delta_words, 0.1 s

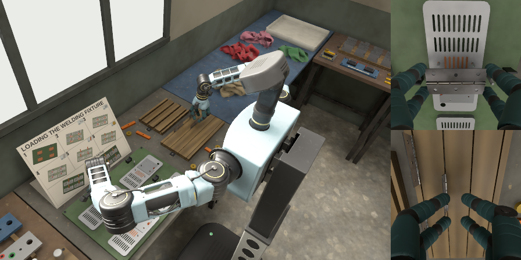R 131 1066 1172, 0 100 -1, 82 -1 -57, 14, tips 19 -15 131, 19 15 131, -19 15 131, -19 -15 131. L -257 1095 660, 1 100 0, -82 0 57, 76, tips 19 46 131, 19 -46 131, -19 -46 131, -19 46 131. Base. Camera 1139, 7 70 71, 99 -10 0

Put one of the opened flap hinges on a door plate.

R down 2 tipaway 1 open 1i500500500r500500500 L down 2 near 1 tipaway 0 close 14t500497500i500504500m500505500r500496500 B500500500
